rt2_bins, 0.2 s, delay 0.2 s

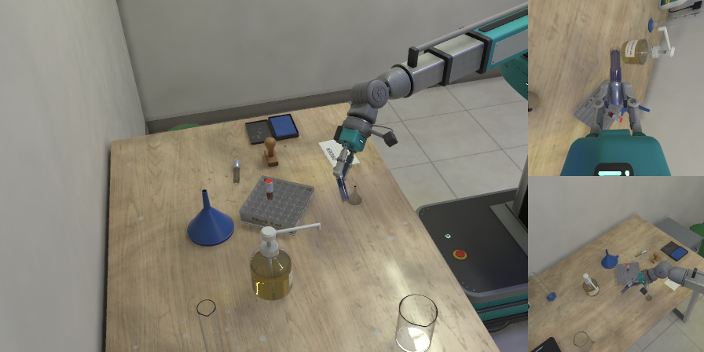R 779 365 153, 52 59 -62, 55 31 77, 16. Camera 1092 1304 958, -11 -77 -63, -98 20 -6

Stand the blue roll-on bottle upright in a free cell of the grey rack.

0 136 125 126 107 112 140 254
